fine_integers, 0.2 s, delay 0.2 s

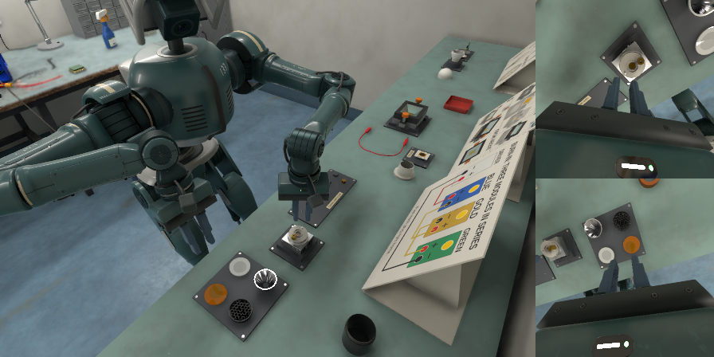R 353 -271 158, 33 -4 -94, -13 -99 -1, 24. L 444 -42 95, 0 1 -100, -81 -58 -1, 18. Base. Camera 714 -489 671, -48 58 -66, 79 62 -3
35332,-27125,15772,30728,-2025,5333,2426,44437,-4199,9512,-27899,14285,6,1795,0,0,0

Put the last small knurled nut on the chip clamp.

35325,-27112,15777,30721,-2023,5332,2426,42824,5174,9061,-29663,10251,197,1795,3,8,1
